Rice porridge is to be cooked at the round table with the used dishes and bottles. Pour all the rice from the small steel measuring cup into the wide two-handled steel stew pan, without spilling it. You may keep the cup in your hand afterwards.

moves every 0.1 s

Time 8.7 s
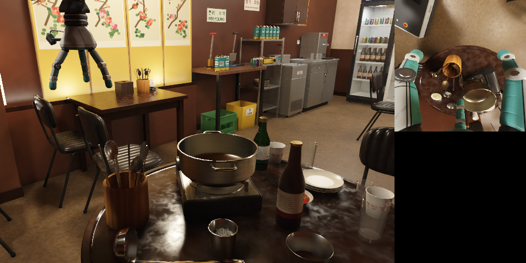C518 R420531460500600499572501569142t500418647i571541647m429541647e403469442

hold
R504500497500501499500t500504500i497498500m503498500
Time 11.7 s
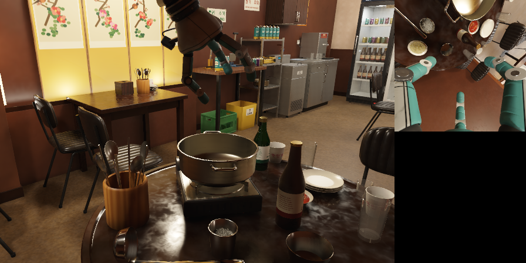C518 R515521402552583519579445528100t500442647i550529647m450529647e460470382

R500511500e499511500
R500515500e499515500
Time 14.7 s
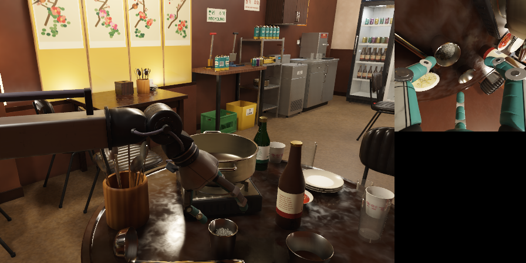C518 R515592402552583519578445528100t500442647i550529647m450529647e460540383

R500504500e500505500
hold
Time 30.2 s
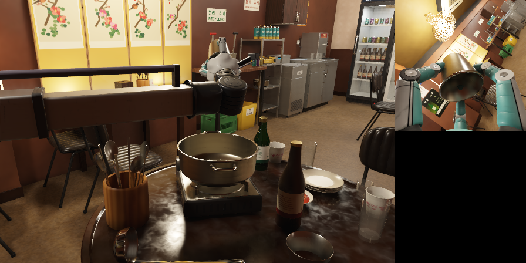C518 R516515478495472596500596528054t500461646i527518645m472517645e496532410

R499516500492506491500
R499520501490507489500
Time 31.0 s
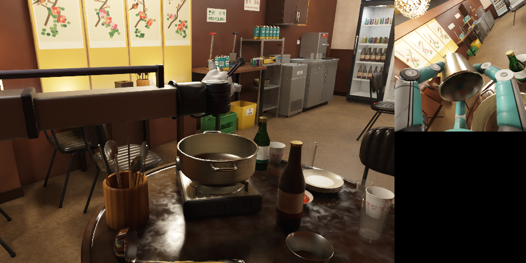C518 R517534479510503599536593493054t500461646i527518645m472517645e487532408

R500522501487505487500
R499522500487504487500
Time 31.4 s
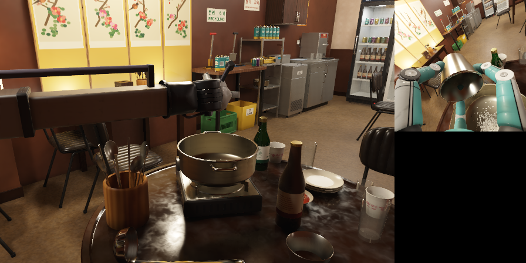C518 R517544479519519596553580473054t500461646i527518645m472517645e482532410

R500519500486503487500
R500518500487502487500
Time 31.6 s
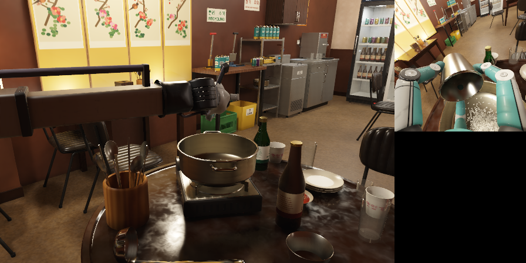C518 R517549479524527593560571464054t500461646i527518645m472517645e480532412

R500517500487502486500
R500516499487502486500
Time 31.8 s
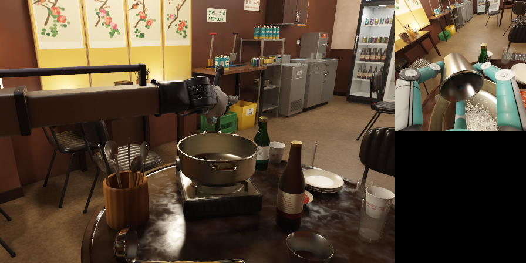C518 R517553479528533590567561457054t500461646i527518645m472517645e477532413

R500514497487501486500
R500513494487500486500
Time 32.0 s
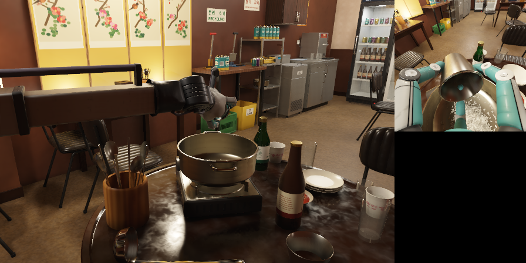C518 R517556478533538587572549451054t500461646i527518645m472517645e475532414

R500511491487500486500
R499509488487500486500
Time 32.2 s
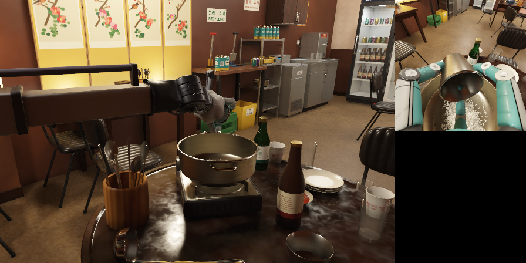C518 R518558476537542583577536447054t500461646i527518645m472517645e473532415

R500507483487500485500
R500506479488499485500
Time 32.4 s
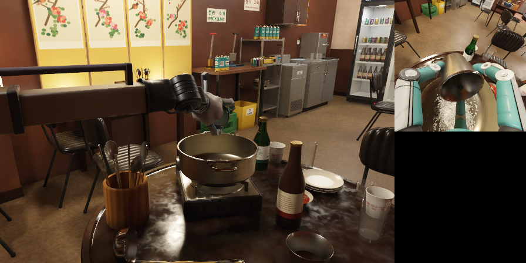C518 R518560473542546579580522445054t500461646i527518645m472517645e470532414

R500505475489499485500
R501503473489499485500
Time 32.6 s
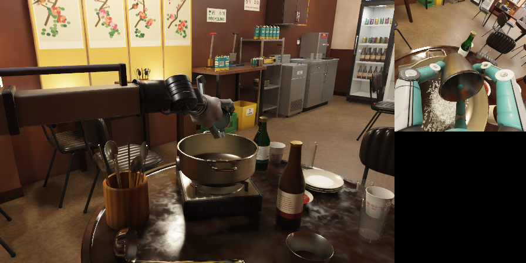C518 R518561468546547575583508444054t500461646i527518645m472517645e467532411

R501501470489499485500
R501499467488499485500
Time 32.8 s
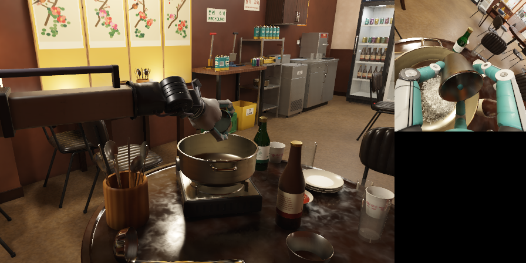C518 R519562461551547572583494445054t500461646i527518645m472517645e465532407

R500499465488499485500
R500499465488499485500
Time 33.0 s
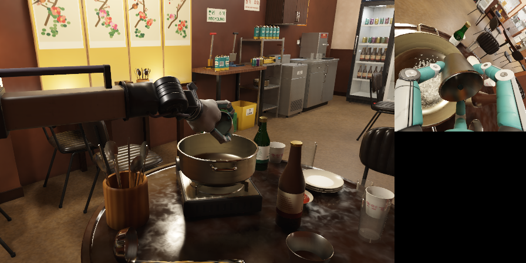C518 R519561453556548568582480447054t500461646i527518645m472517645e462532402

R501501464487498486500
R501500463487498486500
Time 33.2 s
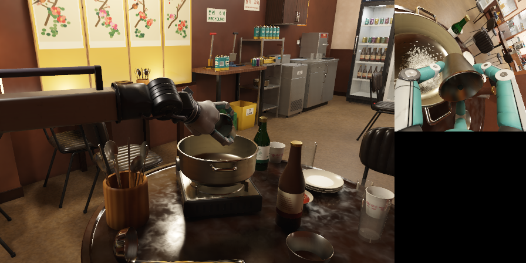C518 R519561446560548564580466451054t500461646i527518645m472517645e460532397

R501500463487499487500
R501500463486499487500
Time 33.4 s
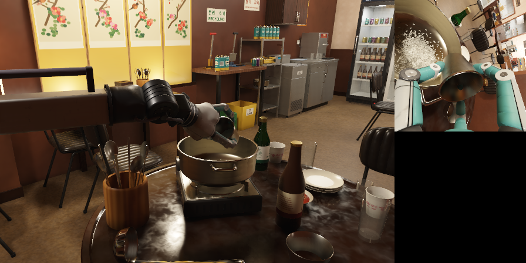C518 R519561438564548560577454456054t500461646i527518645m472517645e457532391

R502500463486499487500
R501500465485499488500
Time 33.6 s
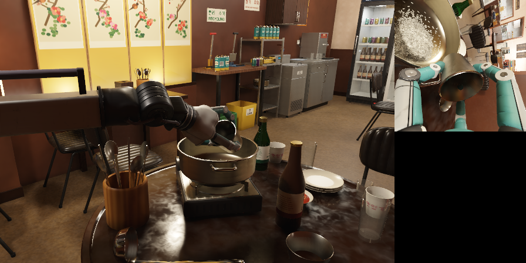C518 R520561429568548556572442462054t500461646i527518645m472517645e455532386

R500500467485499489500
R501500468484499490500
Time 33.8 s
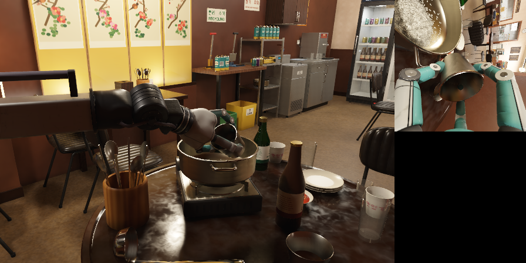C518 R520561422572547551567432470054t500461646i527518645m472517645e453532382

R501505471483498493500
R500510475482498496500
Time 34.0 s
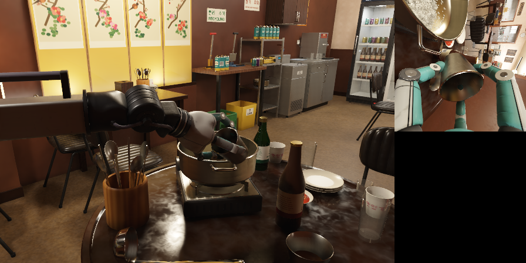C518 R521562415574549546563425480054t500461646i527518645m472517645e452532379

R500516479482498501500
R499522483482498506500
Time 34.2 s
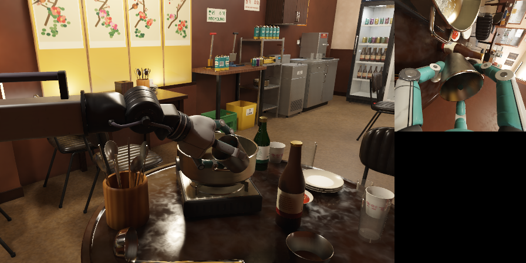C518 R521566410573554541562422491054t500461646i527518645m472517645e452532378

R499525486483498509500
R499525489485498511500
